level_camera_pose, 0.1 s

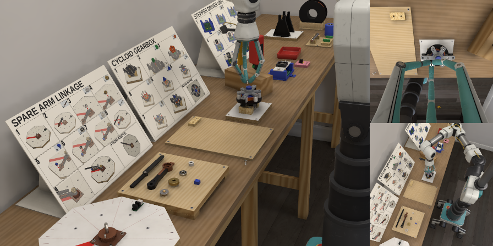R 171 639 1595, 0 100 0, 84 1 54, 5, tips 0 -8 199, 7 4 200, -9 5 200. Camera 770, -3 44 90, 100 6 0
R543660649500600500584501554005t500500500i500500500m500500500

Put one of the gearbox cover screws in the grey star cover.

R549662662500600500584500554000t500504499i494497498m505496498
